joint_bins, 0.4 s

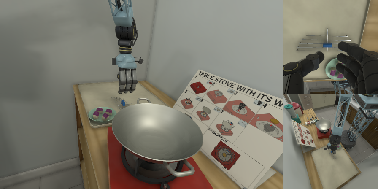R joints -38 71 21 74 -36 44 142, 578 590 124, 3 -8 -100, 35 -93 8, 30, tips 0 -28 176, 30 25 178, 0 26 178, -30 25 178. Torso joints 757. Base. Camera 558 -128 415, 15 90 -41, 99 -11 12

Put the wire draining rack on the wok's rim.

129 132 131 124 125 130 128 51 128 128 128 128 128 128 128 128 128 128 128 128 127 128 128 128
